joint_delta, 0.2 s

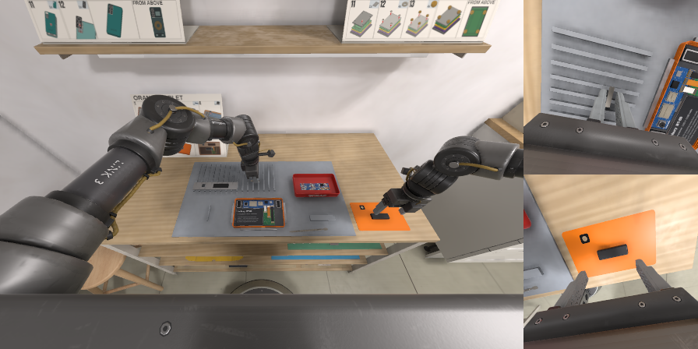R joints 98 66 -124 109 -63 -6 -50, 415 -472 79, 0 0 -100, 1 -100 0, 86. L joints 88 -4 -127 60 -48 18 -109, 599 26 33, 0 -13 -99, -100 0 0, 17. Torso joints 781. Base. Head 0 52. Camera 126 -1 670, 61 0 -79, 0 -100 0

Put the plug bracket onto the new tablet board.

R500500500500500500501500 L490497498493509493498500 B500500500
